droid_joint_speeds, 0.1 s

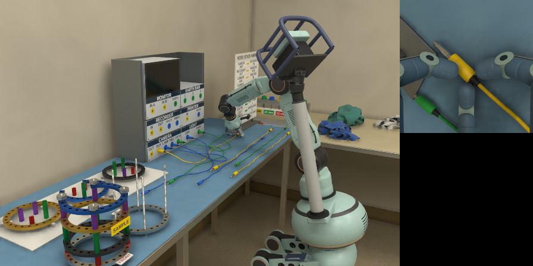R joints 10 5 101 -39 61 -79, 449 -219 9, -2 -59 -81, 1 81 -59, 19, tips 0 -17 132, 16 9 133, -15 9 132. Torso joints 34. Base. Camera -363 1648 606, 47 -84 -28, -87 -49 0

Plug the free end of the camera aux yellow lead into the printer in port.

[0.00, -0.01, 0.02, -0.01, -0.01, 0.01, 0.86, 0.000, 0.000, 0.000, 0.000, 0.000, 0.000, 0.000, 0.000, 0.000, 0.000, 0.000, 0.000, 0.00]
